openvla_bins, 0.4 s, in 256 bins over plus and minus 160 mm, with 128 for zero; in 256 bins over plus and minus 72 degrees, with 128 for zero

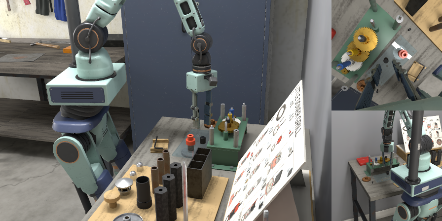R 131 36 1377, 3 94 34, -79 23 -56, 40. Base. Camera 672, -5 -92 -38

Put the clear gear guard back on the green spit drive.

131 144 134 128 130 129 74 128 128 128
